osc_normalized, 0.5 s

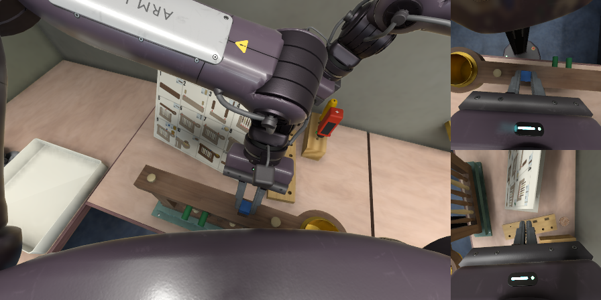R 478 -195 317, 12 32 -94, 93 -37 0, 2. L 225 -52 299, -44 18 -88, 37 93 0, 21. Base. Camera 123 -5 685, 51 -2 -86, -4 -100 0

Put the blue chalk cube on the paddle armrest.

[0.002, 0.001, -0.001, 0.000, 0.000, 0.000, 0.89, -0.006, 0.008, -0.143, 0.000, 0.000, 0.000, 0.74, 0.000, 0.000, 0.000]
